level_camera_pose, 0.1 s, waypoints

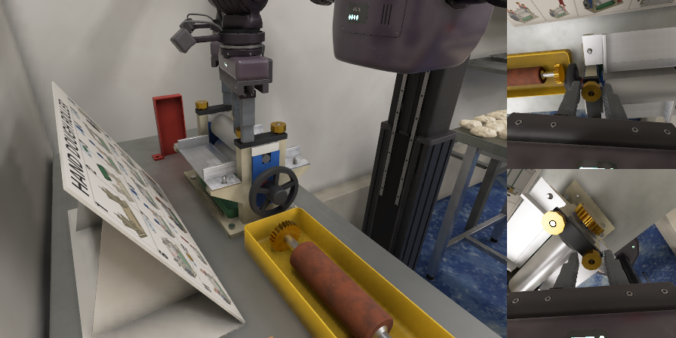R -54 193 711, 0 100 0, 15 0 99, 37. L -18 193 503, 0 100 -1, -32 1 95, 32. Base. Camera 391, 0 47 88, 100 1 0
R487548428500600500515500599037 L495548376500600499468501595032 B500500500

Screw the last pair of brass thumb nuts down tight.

R487548428500600500507500600021 L495548376500600499462501592018
